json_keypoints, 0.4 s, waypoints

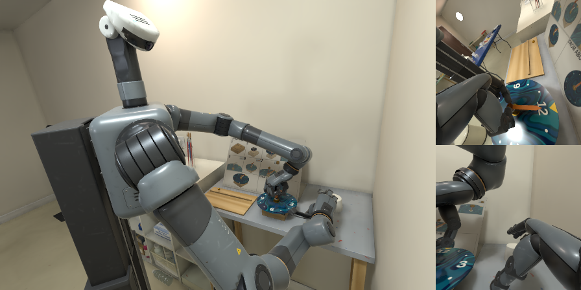R 626 1 77, 29 75 -60, 79 16 59, 96, tips 17 -13 122, 29 104 124, 6 107 125, -18 107 121. L 517 111 79, 0 -1 -100, 95 -33 0, 1, tips 17 -32 108, 25 -56 109, 6 -44 65, -13 -42 58. Base. Camera 105 -595 592, 24 92 -30, 95 -28 -11
{"right": {"points": [591.5, -88.6, 148.7, 580.4, -7.9, 43.2, 672.5, 10.4, 111.3], "thumb": [16.8, -13.1, 121.7], "index": [28.9, 104.3, 124.1], "middle": [5.6, 107.1, 124.7], "ring": [-18.0, 106.9, 121.4]}, "left": {"points": [517.7, 112.3, 198.5, 527.4, 108.0, 78.5, 507.4, 114.9, 78.5], "thumb": [16.6, -32.4, 107.9], "index": [24.7, -56.0, 109.5], "middle": [5.6, -44.2, 65.4], "ring": [-13.4, -42.0, 58.0]}, "base": [0.0, 0.0, 0.000]}

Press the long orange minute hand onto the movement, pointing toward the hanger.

{"right": {"points": [591.2, -88.4, 148.6, 580.1, -7.6, 43.2, 672.1, 10.7, 111.3], "thumb": [17.0, -12.6, 121.6], "index": [29.3, 106.0, 124.1], "middle": [5.6, 107.4, 124.6], "ring": [-17.6, 106.9, 121.5]}, "left": {"points": [518.0, 112.4, 193.2, 527.1, 108.3, 73.2, 508.2, 114.8, 73.2], "thumb": [19.0, -45.2, 101.8], "index": [23.7, -44.0, 102.5], "middle": [5.6, -44.6, 63.4], "ring": [-13.5, -43.0, 56.9]}}
